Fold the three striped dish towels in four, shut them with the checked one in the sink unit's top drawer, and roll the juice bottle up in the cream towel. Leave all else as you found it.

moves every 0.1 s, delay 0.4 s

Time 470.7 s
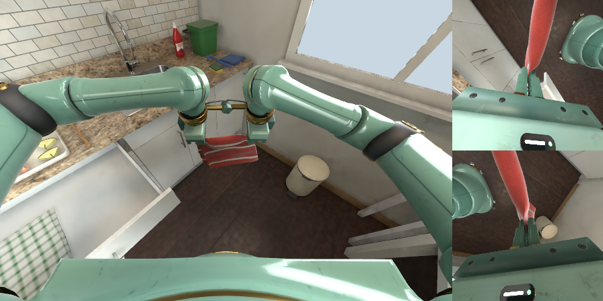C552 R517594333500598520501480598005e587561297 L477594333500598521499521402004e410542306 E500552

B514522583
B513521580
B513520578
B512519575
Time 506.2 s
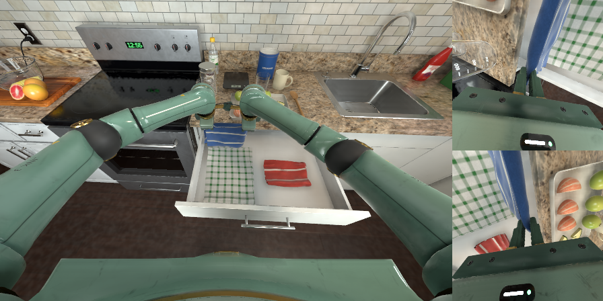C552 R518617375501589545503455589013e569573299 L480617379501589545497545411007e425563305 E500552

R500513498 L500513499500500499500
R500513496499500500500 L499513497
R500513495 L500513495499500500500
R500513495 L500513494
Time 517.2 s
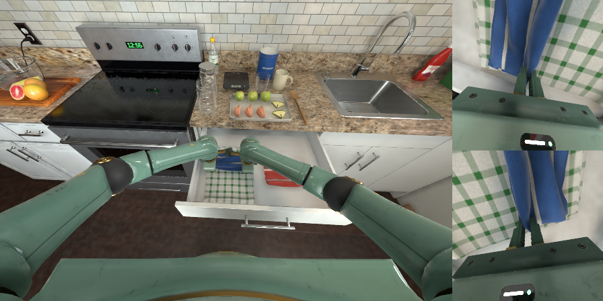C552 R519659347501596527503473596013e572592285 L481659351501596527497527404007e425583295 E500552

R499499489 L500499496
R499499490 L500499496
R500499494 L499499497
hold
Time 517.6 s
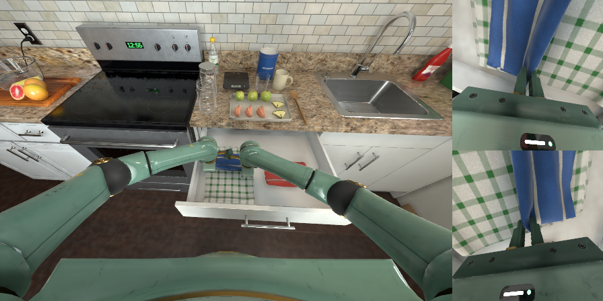C552 R519659343501596528503472596013e574594283 L480659350501596527497528404007e424583294 E500552

R500499499
hold
R500499499500500500510 L500499500500500500510
R500500497497500500503 L499500497497500501509
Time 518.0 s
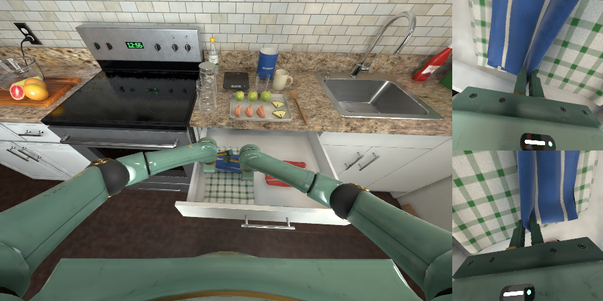C552 R518659339501596528503472596013e575595281 L480659349501596527497527404007e423584294 E500552

R500501494494500500512 L499500494494500501517
R499500493492500501500 L501500493493500500500
R499499493492500501525 L501499492492500500516
R499497493492500500500 L500497492492500500500
R500495493493500500500 L500495492492500500500e501494505
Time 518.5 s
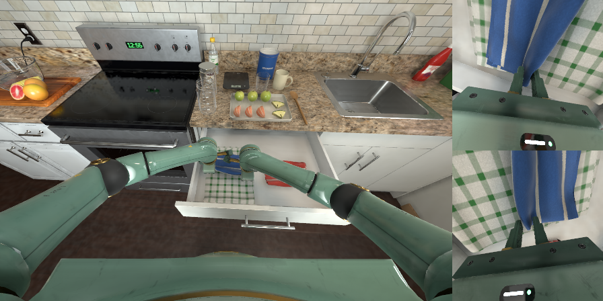C552 R519659338501597526503474597023e575595281 L480659348501597526497526403017e423584294 E500552

R500491494495500500500 L500490492494500500500
R501486494496500500504 L500485493496500500504
R500480495497500500500 L499480492
R499476495498500500500 L499477491498500501500
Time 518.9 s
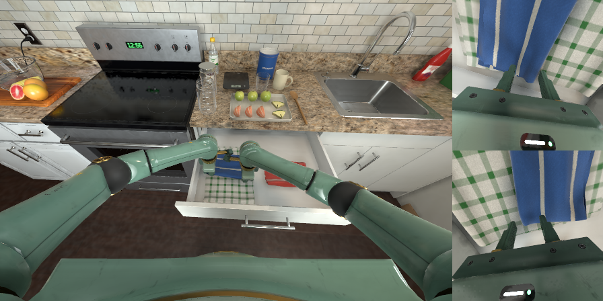C552 R518658335500599514503486599048e574594283 L480659345501599515497515401048e425583295 E500552

R499473496 L499473492
R500471497499500500500 L501470491499500500500
R500469497 L500469490
R500470497499500500503 L500470490499500500503
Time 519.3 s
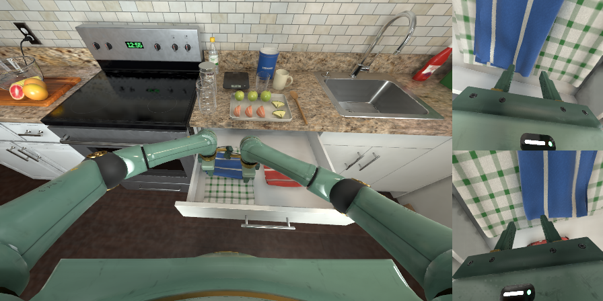C552 R518653333500600508503492600052e575592284 L480653342501600508497508400052e422579297 E500552

R500480498 L500480494
L500493497
hold
hold
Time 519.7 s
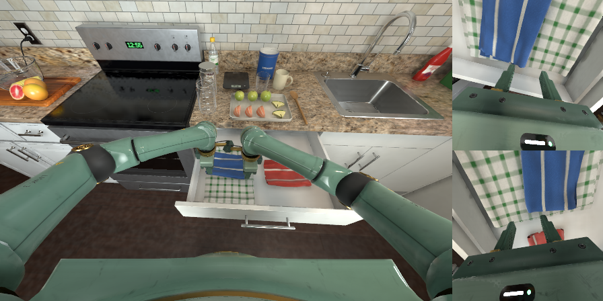C552 R518640331500600507503493600052e578588287 L480640338500600508496508400052e417574299 E500552

hold
hold
R504491503499498500500 L508491496499497500500
R508483507498496500500 L515483493498495500500
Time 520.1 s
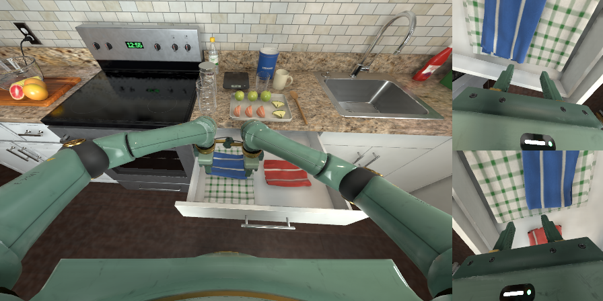C552 R518635331500600507503493600055e579586288 L480635336500600507496507400055e416572299 E500552

R511481510498494500500 L518481492498494500500
R511484510498493500500 L517484492498493500500
R511488512498490499500 L516488493498490500500
R512491515499486499503 L517492495499486500503
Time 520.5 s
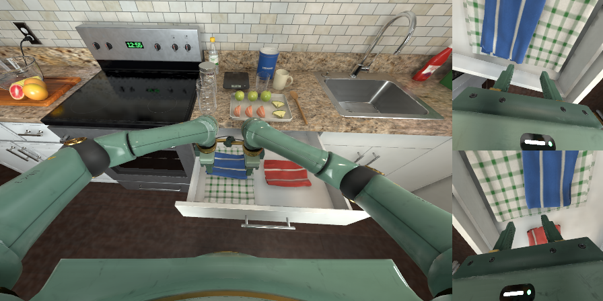C552 R519633332500600506501494600055e580585289 L482633335500600506499506400055e417571300 E500552

R512495517499484500500 L517496496499484499500
R513498517499483500500 L517497497499483499500
R512499517499483500500 L517498497499483500500
R512498517499484500500 L516498497499484500500
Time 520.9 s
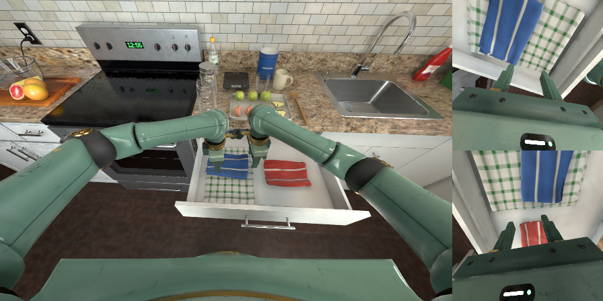C552 R524627337500600503488497599055e581580292 L489627332500600503512503401055e422567303 E500552

R512498518500484500500 L516498497499484500500
R512498518500483500500 L517498498499483499500
R512498518499483500500 L517498498499483499500
R512498516499484499500 L515498497500485500500
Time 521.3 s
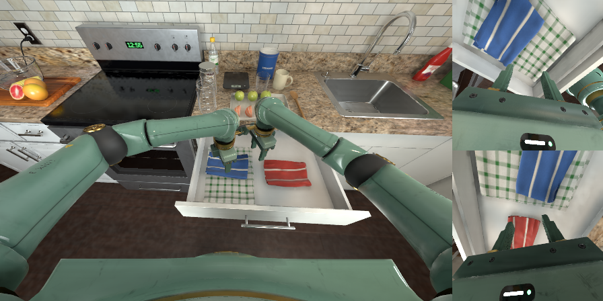C552 R530626345500600501463499593058e581579293 L497626331500600502537502407058e428566305 E500552

R508499510500490499500 L510499498500490500500
hold
hold
hold
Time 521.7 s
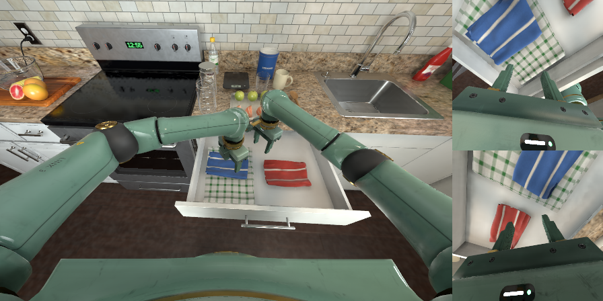C552 R535626353499600499441500581058e579577295 L504625330500600500559500419058e435564306 E500552

hold
B500497496
B501492488
B502486479
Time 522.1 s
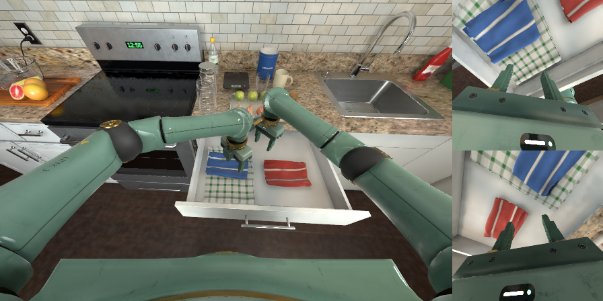C552 R536625354500600500437500577058e578576296 L505625330500600500563500423058e437564306 E500552

B503481470
B503475461
B503469453
B504464446
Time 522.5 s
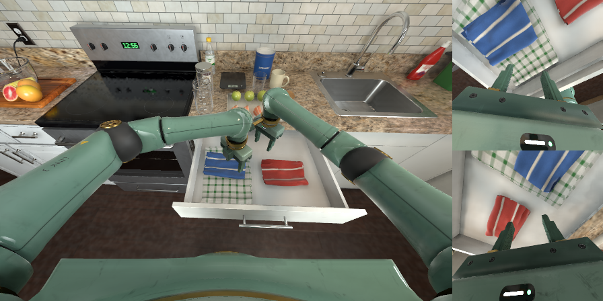C552 R536625354501600500437500578058e578576296 L506625330500600500563500423058e437564305 E500552

B504461440
B504456434
B504453429
B504450425
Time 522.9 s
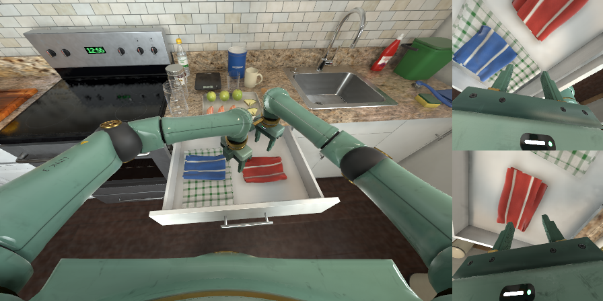C552 R536625354500600500437500578058e575576297 L505625330500600500563500423058e434564304 E500552

B504448421
B504446418
B504445416
B505445416
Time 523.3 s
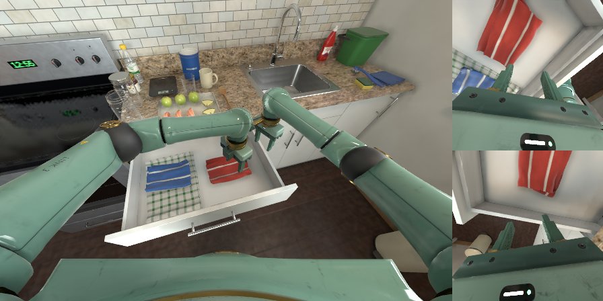C552 R536625354500600500437500578058e574576297 L505625329500600500563500423058e432564303 E500552

B505446418
B504446420
B504447421
L501499498 B504450424
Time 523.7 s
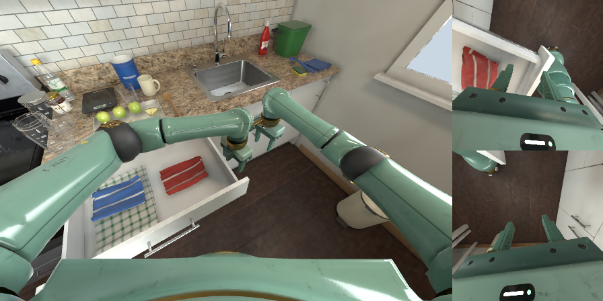C552 R536626354500600500437500578058e573576297 L505625329500600500563500423058e432564303 E500552

B504453429
B504458436
B504461441
B503466448
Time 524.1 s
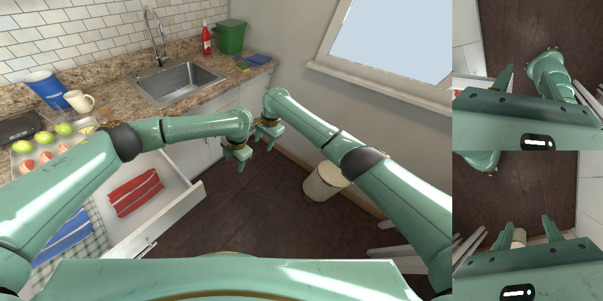C552 R536626354500600500437500578058e578576295 L505625330500600500563500423058e437564306 E500552

B503471455
B503476464
B503481472
B502488481
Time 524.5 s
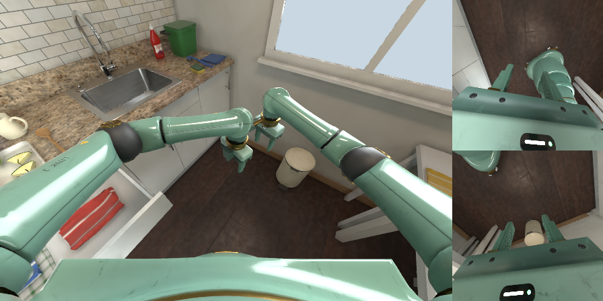C552 R536625354500600500437500578058e575576297 L505625329500600500563500423058e434564304 E500552

B501493489
hold
hold
B502500499
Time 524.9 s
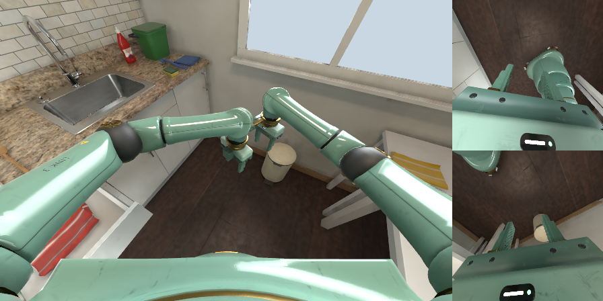C552 R536626354500600500437500578058e577576296 L505625329500600500563500423058e436564305 E500552

B504500497
B505499495
B505499494
B506499493
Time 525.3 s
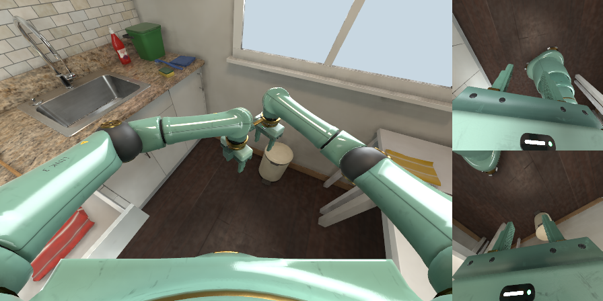C552 R536625354500600500437500578058e578576296 L505625330500600500563500423058e438564306 E500552

B508498492
B509497491
B510497489
B511497488
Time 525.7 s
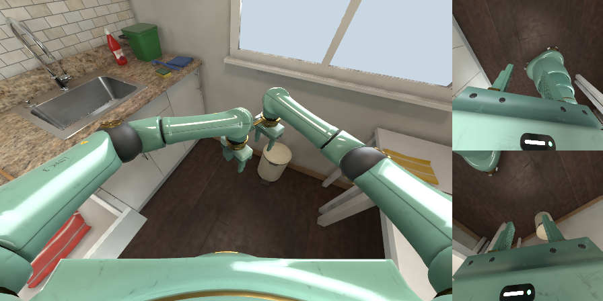C552 R536625354500600500437500578058e578576296 L505625329500600500563500423058e437564305 E500552

B512497487
B513497486
B514497485
B515496484
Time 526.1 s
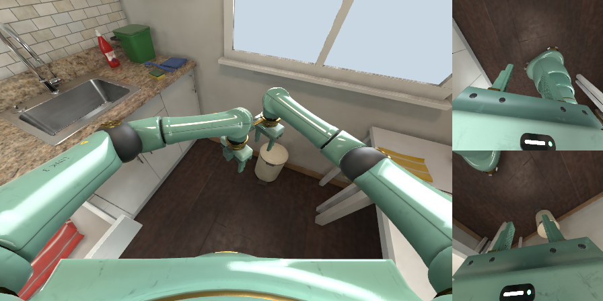C552 R536625354500600500437500578058e578576295 L505625329500600500563500423058e437564305 E500552

B516495483
B516495482
B517495481
B519495480
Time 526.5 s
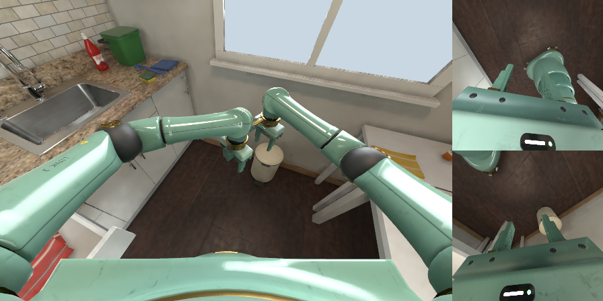C552 R536625354500600500437500578058e578576295 L505625330500600500563500423058e437564305 E500552

B520495479
B520495478
B521494477
B522494476
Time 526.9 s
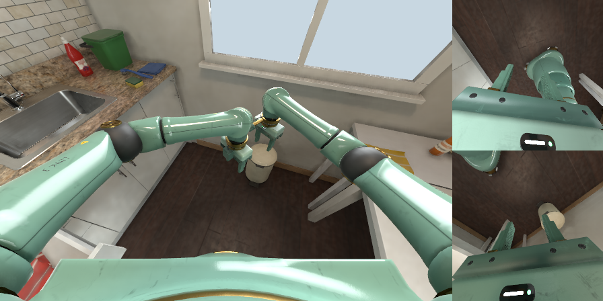C552 R536625354500600500437500578058e578576295 L505625330500600500563500423058e436564305 E500552

B522494476
B523494475
B524493474
B524493474
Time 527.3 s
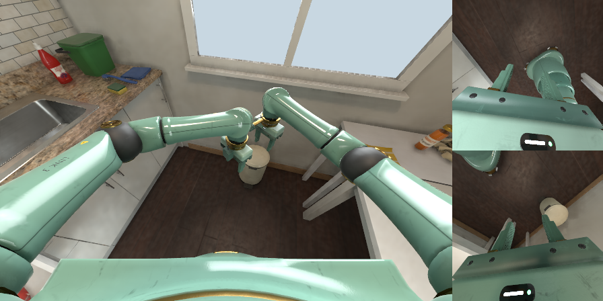C552 R536625354500600500437500578058e577576295 L505625330500600500563500423058e436564304 E500552

B524493473
B525493472
B526493472
B527493472
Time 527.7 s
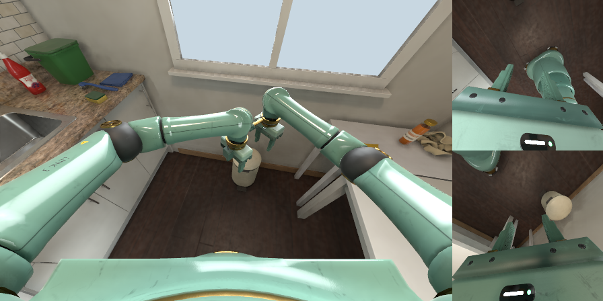C552 R536625354500600500437500578058e577576295 L506625329500600500563500423058e436564304 E500552

B526493472
B527492471
B527492470
B527492470
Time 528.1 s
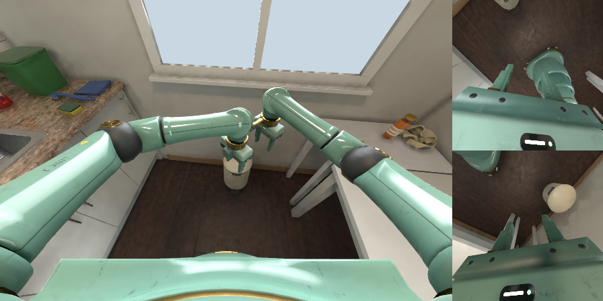C552 R536625354500600500437500578058e577576295 L505625330500600500563500423058e436564304 E500552

B528492470
B528493470
B528492469
B527492470
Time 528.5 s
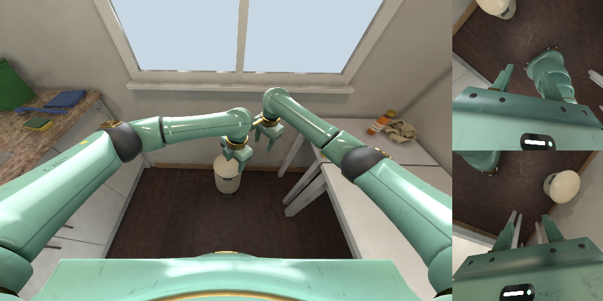C552 R536625354500600500437500578058e577576295 L505625330500600500563500423058e436564304 E500552

B528492470
B528492470
B528492470
B528492470
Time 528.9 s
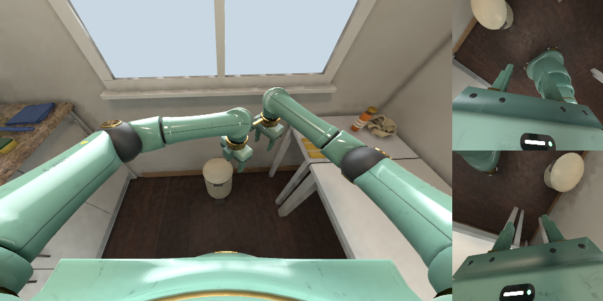C552 R536625354500600500437500578058e577576295 L506625329500600500563500423058e436564303 E500552

B527493470
B527493470
B528492470
B527492471
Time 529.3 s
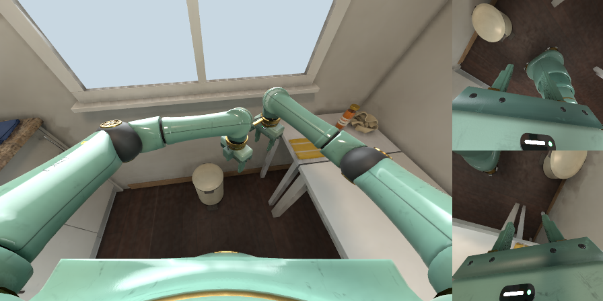C552 R536625354500600500437500578058e577576295 L505625329500600500563500423058e436564304 E500552

B526493471
B526493472
B526493473
B526493472
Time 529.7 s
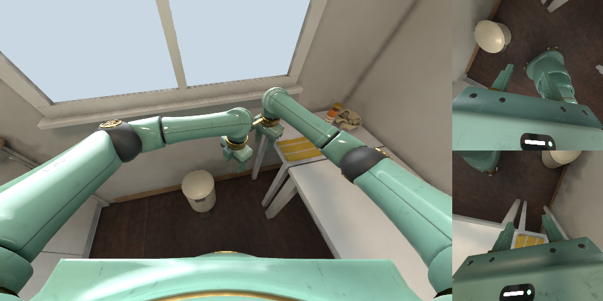C552 R536625354500600500437500578058e577576295 L506625330500600500563500423058e436564304 E500552

B525493472
B524493474
B524493475
B523493475
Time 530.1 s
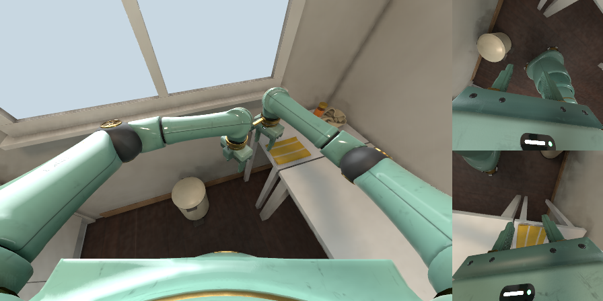C552 R536625354500600500437500578058e577576295 L505625330500600500563500423058e436564304 E500552

B522494475
B522494476
B521494477
B520495479
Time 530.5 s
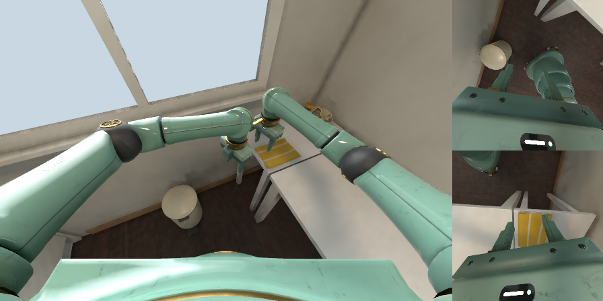C552 R536625354500600500437500578058e577576295 L505625330500600500563500423058e436564304 E500552

B519495480
B519495480
B518495480
B517495482
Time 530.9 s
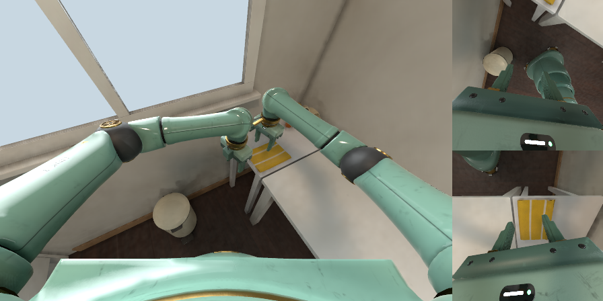C552 R536625354500600500437500578058e578576296 L505625329500600500563500423058e437564306 E500552

B516496483
B515496484
B514496485
B513496486
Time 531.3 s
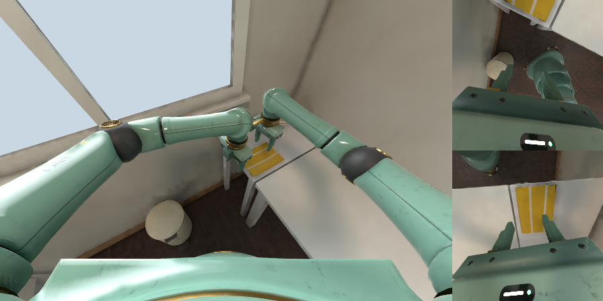C552 R536625354500600500437500578058e577576295 L505625329500600500563500423058e436564304 E500552

B511497487
B511497488
B510498489
B509498490
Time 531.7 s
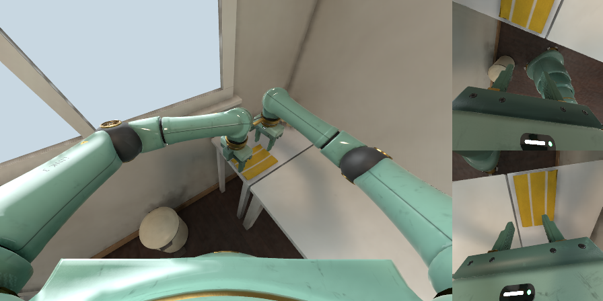C552 R536625354500600500437500578058e578576295 L505625329500600500563500423058e437564305 E500552

B508498492
B507498493
B505498494
B504499495
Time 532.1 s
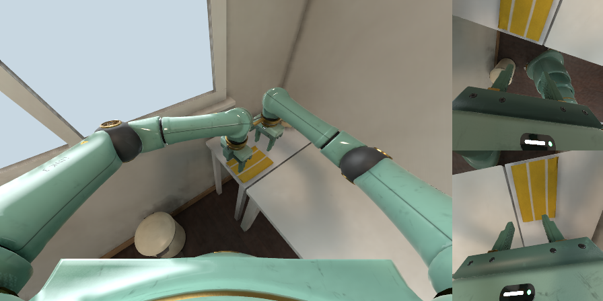C552 R536625354500600500437500578058e578576296 L505625330500600500563500423058e437564306 E500552

B503499496
B502499498
hold
hold
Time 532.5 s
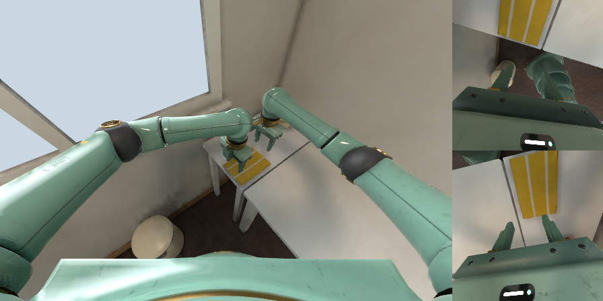C552 R536626354500600500437500578058e578576295 L505625329500600500563500423058e437564305 E500552

hold
R505515502 L505516502501500500500
R511532504501501501500 L511532504502501500500
R514539505502501501500 L514538504503501500500
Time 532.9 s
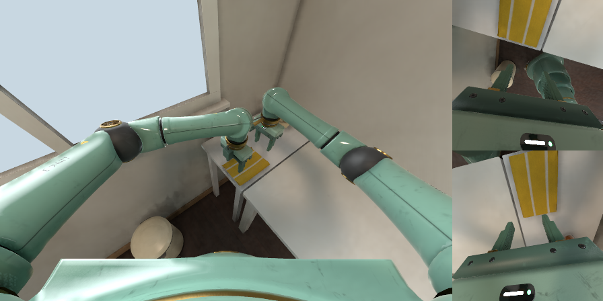C552 R536625354500600500437500578058e578576296 L505625329500600500563500423058e437564306 E500552

R514539505502501501500 L514538505503501499500
R513539504502501501500 L513538505503501499500
R513539504502501501500 L513538505503501499500
R513539505502500502500 L514539505504501500500
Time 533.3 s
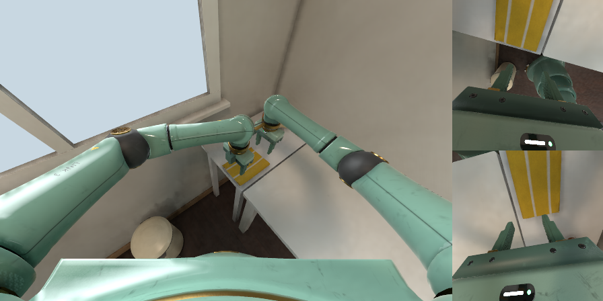C552 R539634355499600500438499578058e578578294 L508634331500600501563501422058e441568304 E500552

R512537505503500502500 L513537504504501500500
R508531503 L508530503
R502522502 L502522502502500500500
R499519501502500500500 L499519502502500500500
